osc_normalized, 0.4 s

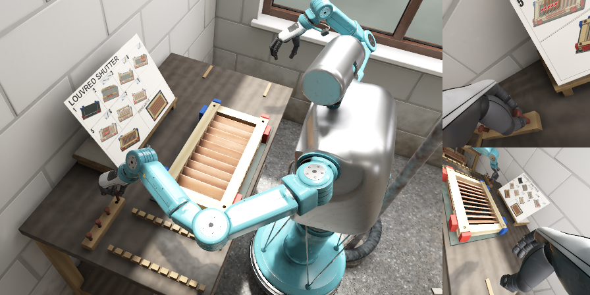R 342 -360 234, 1 0 -100, 87 50 0, 48, tips 15 15 124, 21 78 125, 4 78 125. L 673 376 61, 0 -1 -100, -91 -41 1, 0, tips 15 -36 124, 16 -57 125, 6 -44 73. Base. Camera 189 851 1040, 19 -62 -76, -93 -37 7

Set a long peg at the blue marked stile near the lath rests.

[0.000, 0.000, 0.000, 0.000, 0.000, 0.000, 0.00, 0.000, 0.000, 0.000, 0.000, 0.000, 0.000, 0.000, 0.000, 0.000, -0.139, -0.609, 0.126, 0.010, 0.003, -0.251, 1.00, 0.003, -0.016, -0.003, 0.004, 0.017, -0.008, 0.000, -0.001, -0.016, 0.000, 0.000, 0.000]
